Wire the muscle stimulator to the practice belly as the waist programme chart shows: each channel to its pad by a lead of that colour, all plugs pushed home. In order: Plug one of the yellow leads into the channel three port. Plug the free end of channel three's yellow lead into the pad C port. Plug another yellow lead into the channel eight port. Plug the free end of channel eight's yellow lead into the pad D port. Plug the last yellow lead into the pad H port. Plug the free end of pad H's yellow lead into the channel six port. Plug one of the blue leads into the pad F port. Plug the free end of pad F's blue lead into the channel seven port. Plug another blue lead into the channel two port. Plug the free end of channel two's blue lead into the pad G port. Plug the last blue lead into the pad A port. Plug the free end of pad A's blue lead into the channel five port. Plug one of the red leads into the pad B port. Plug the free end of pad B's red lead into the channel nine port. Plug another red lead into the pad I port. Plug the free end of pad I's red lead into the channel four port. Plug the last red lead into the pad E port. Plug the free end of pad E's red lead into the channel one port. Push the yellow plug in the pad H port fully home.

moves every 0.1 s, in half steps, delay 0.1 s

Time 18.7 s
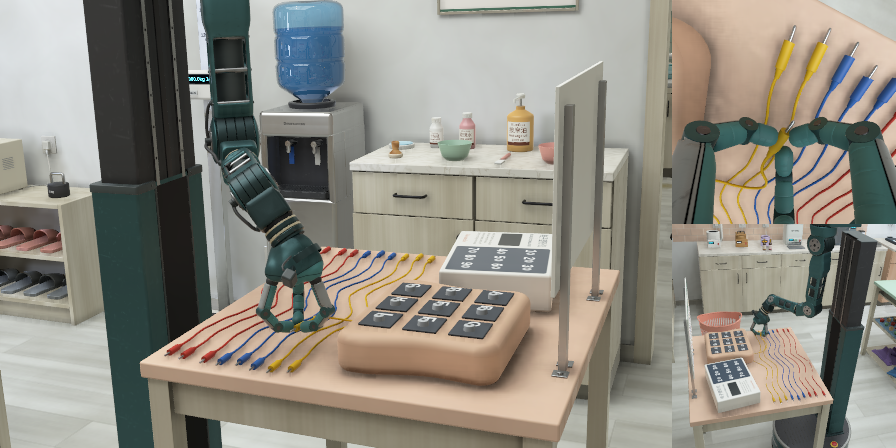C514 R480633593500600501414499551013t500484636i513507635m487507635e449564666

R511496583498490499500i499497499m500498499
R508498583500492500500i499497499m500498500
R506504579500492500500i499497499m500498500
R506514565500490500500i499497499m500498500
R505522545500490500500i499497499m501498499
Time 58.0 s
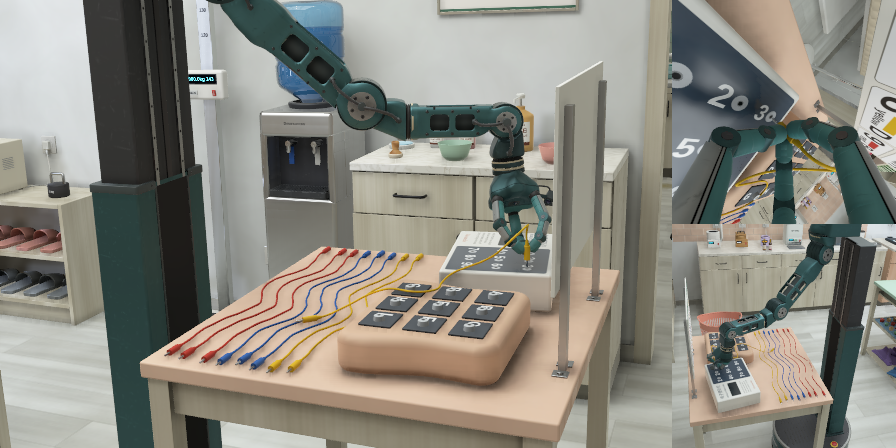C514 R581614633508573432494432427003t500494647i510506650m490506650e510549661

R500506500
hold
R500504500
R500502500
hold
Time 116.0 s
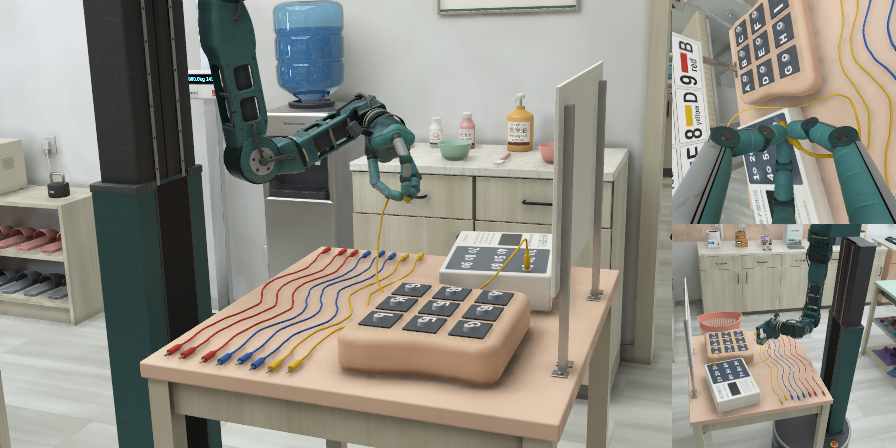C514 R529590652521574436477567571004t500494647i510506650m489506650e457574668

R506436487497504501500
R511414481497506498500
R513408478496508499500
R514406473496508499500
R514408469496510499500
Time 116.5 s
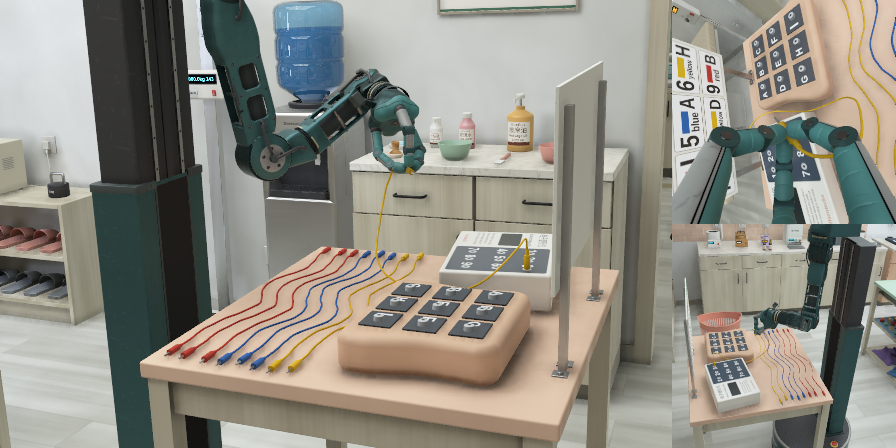C514 R531571647518573434480569570004t500494647i510506650m489506650e466572672

R518410464498510499500
R523412460498510499500
R529418452498510499500
R536426445500510500500
R543438438502510501500
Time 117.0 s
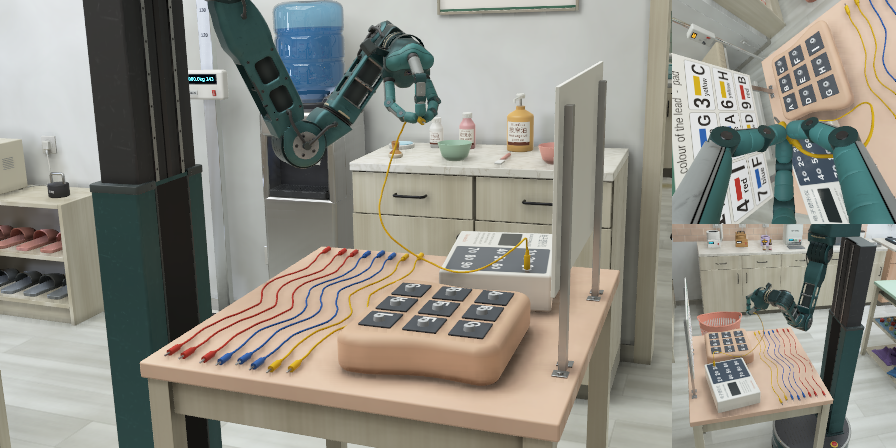C514 R537548636512572432487569571004t500494647i510506650m489506650e486566674

R550448432502510501500
R555462428501512498500
R560474427501512498500
R560482432503510499500
R553488442503508499500
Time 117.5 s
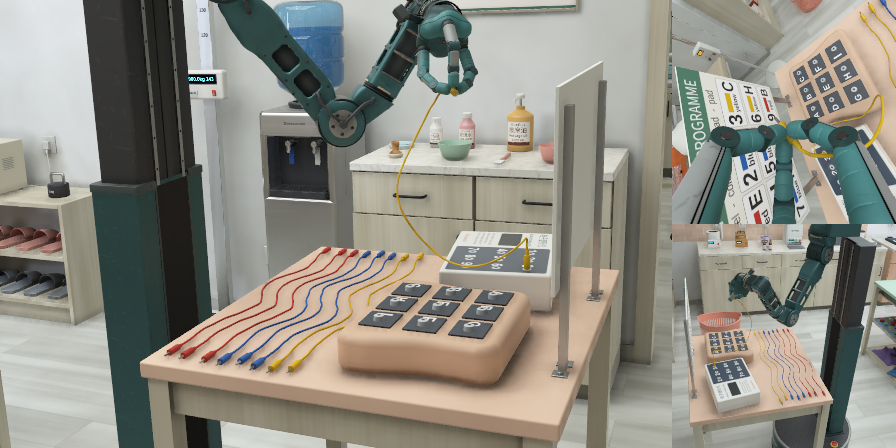C514 R551537618504574432494568573004t500494647i510506650m489506650e504555666

R531494466
R511500488
hold
hold
hold
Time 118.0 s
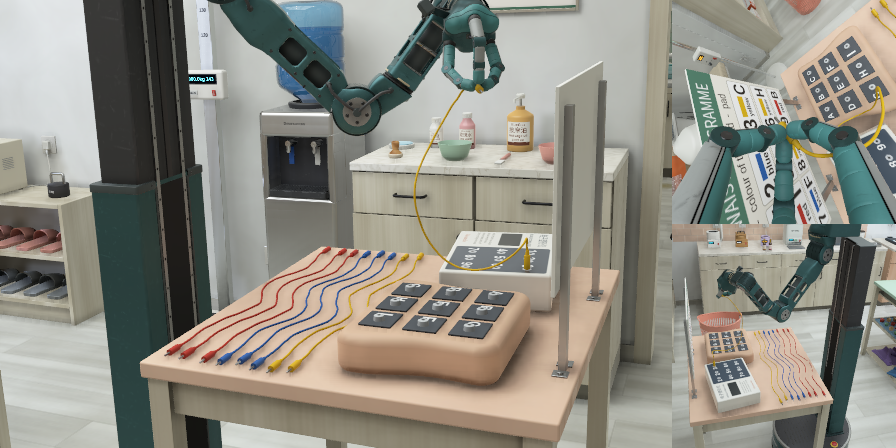C514 R556536612503574433497567574004t500494647i510506650m489506650e507552664

hold
hold
R502500501
hold
hold
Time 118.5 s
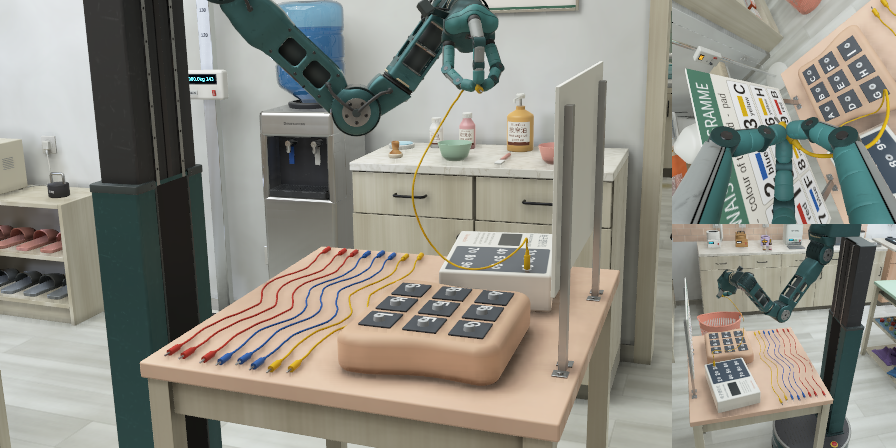C514 R556536612503574433496567574004t500494647i510506650m489506650e507552664

hold
hold
hold
R499518494509506494500
R499538487521514488500
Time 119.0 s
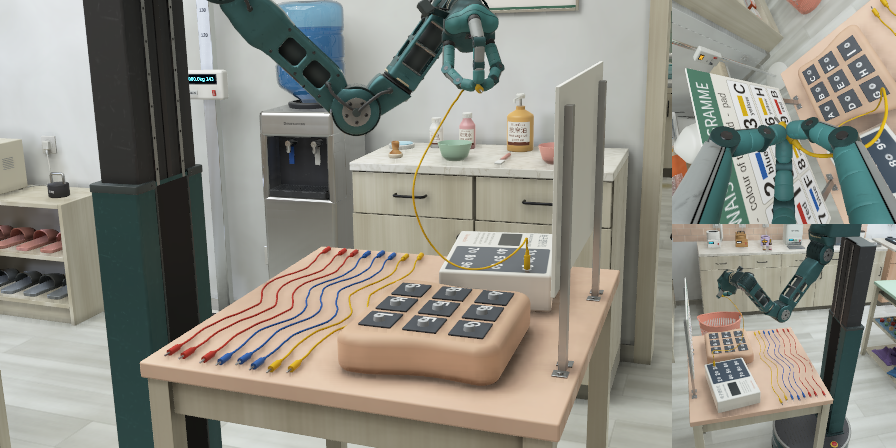C514 R556537612503575433497567574004t500494647i510506650m489506650e507552663

R497558466531522480500
R494570445537528475500
R489584424544536472500
R487590410548540470500
R483592405549542468500
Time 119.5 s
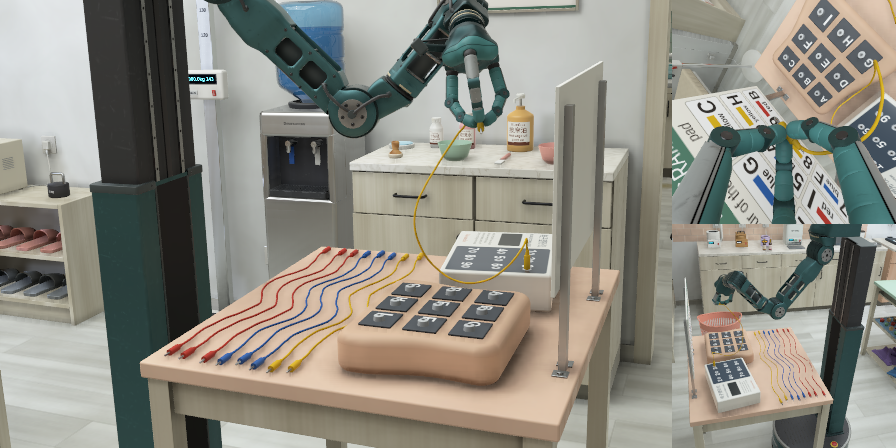C514 R555555600507591459529537588004t500494647i510506650m489506650e506551648

R480592406549542468500
R476590408548542465500
R471588412547544464500
R468586417547544464500
R469584422547544464500
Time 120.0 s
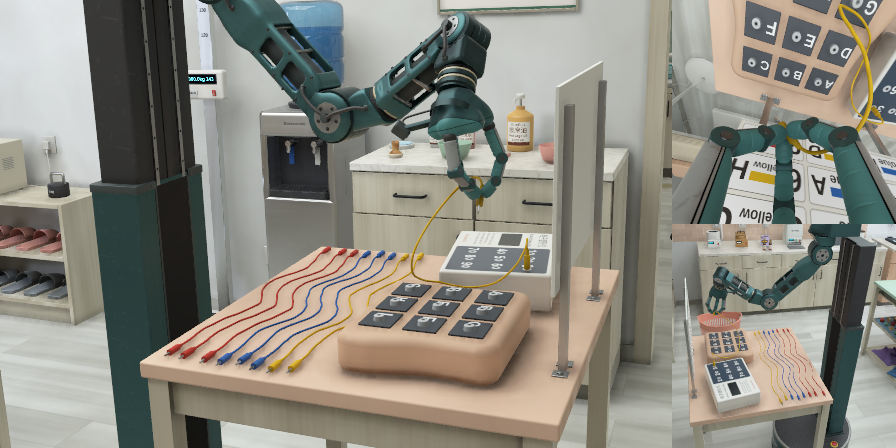C514 R549582574530595499568479570004t500494647i510506650m489506650e496550626

R470580428544544465500
R470576438541544465500
R476566454536540466500
R483556469529536472500
R491546484521526480500
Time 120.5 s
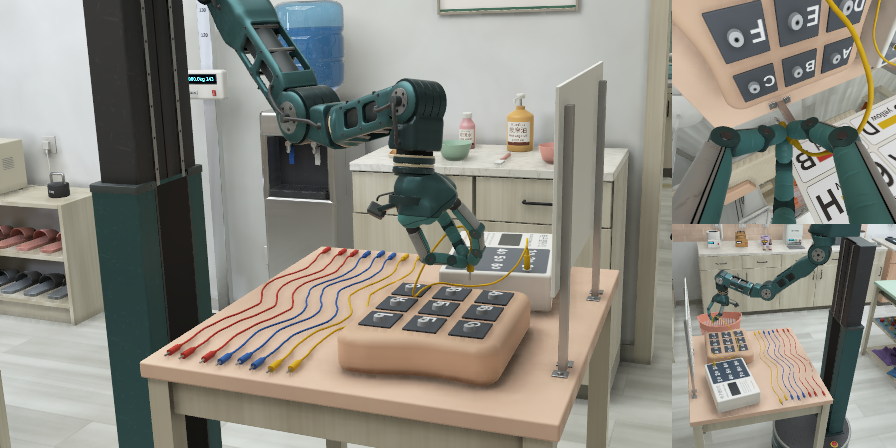C514 R543600561558581514575441530004t500494647i510506650m489506650e485547612

R496540495514514487500
R499542502506506495500
R501542503
R502526501
R500508500
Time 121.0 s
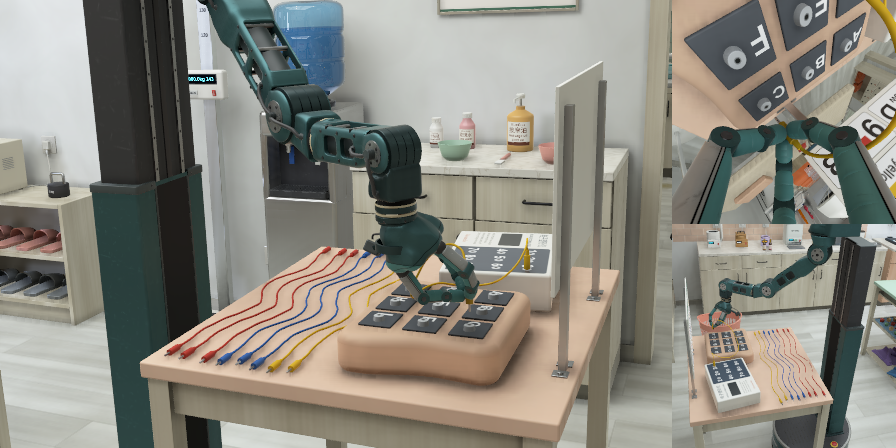C514 R542611560565574515572433517004t500494647i510506650m489506650e483546610

hold
hold
R500500500
hold
hold
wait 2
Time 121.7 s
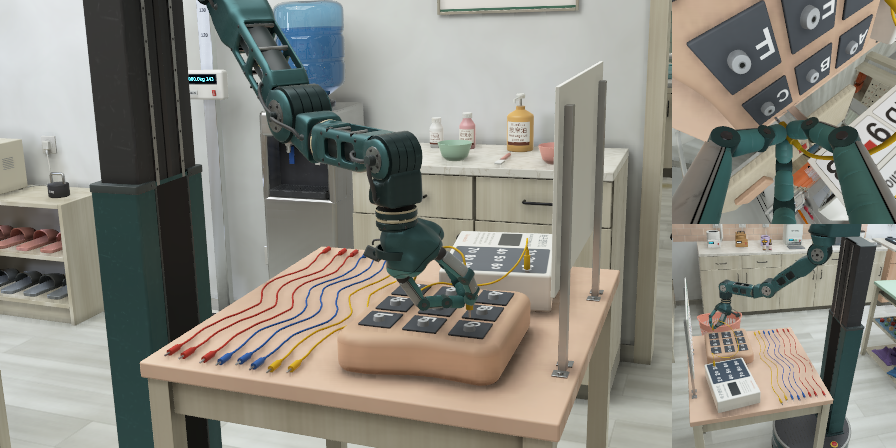C514 R542611560565575515573433518003t500494647i510506650m489506650e483546610

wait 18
R500504500498498499500
R500510500
R499512502497498501500
R500508500
R500508500
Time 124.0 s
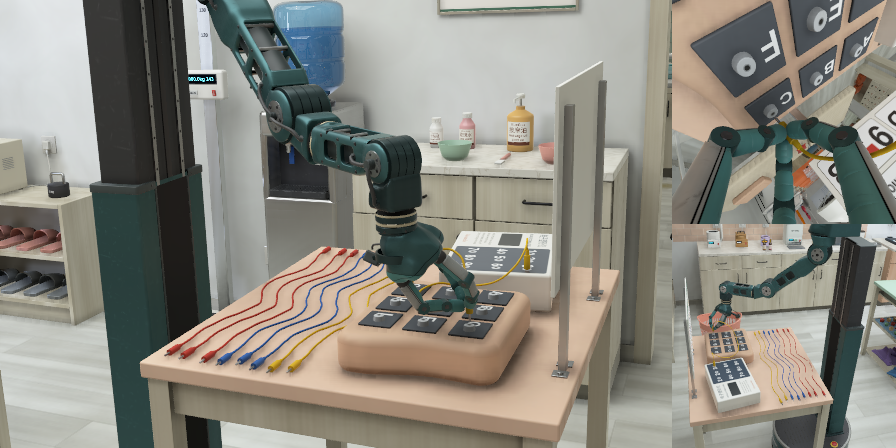C514 R542613560565575515572434520003t500494647i510506650m489506650e483547610

R500508500
R500508500
R500506500
hold
hold
